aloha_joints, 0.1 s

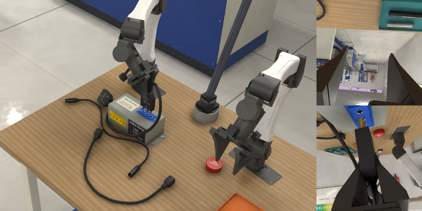R joints 32 -16 117 51 46 -54, 250 -75 163, -8 77 -64, -99 -11 -2, 18. L joints -15 -29 114 55 80 -17, 311 351 205, 66 0 -75, 7 100 6, 69. Camera 1180 922 1234, -55 -55 -63, -74 67 6
[-0.268, -0.513, 1.989, 0.958, 1.394, -0.291, 0.92, 0.550, -0.280, 2.043, 0.895, 0.807, -0.943, 0.24]

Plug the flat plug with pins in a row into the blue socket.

[-0.268, -0.513, 1.989, 0.958, 1.394, -0.291, 0.92, 0.551, -0.280, 2.045, 0.887, 0.807, -0.937, 0.11]
